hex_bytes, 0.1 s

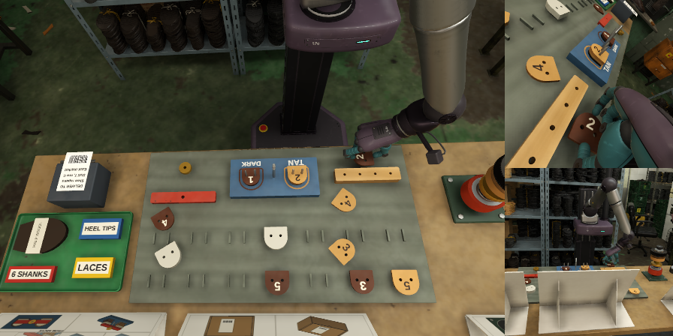R 255 748 344, 1 100 0, -100 1 -4, 28, tips 16 18 107, 16 78 108, 6 44 65, -9 41 58, -22 40 53. Base. Camera 1634, -6 92 39, 100 7 0

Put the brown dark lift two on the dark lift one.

9297F4801800800800DBD8008008008008008008008077ED800800800800800800800800800
